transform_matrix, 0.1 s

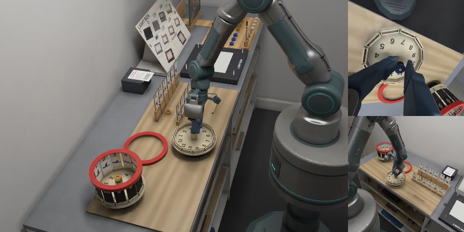R 463 -98 119, 12 30 -95, 23 92 32, 21. Base. Camera 455 1032 1175, 6 -75 -65, -100 -2 -7
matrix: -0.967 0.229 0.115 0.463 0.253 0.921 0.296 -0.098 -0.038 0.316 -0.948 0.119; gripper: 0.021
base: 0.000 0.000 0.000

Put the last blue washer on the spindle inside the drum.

matrix: -0.967 0.229 0.116 0.463 0.254 0.921 0.295 -0.098 -0.039 0.315 -0.948 0.110; gripper: 0.017
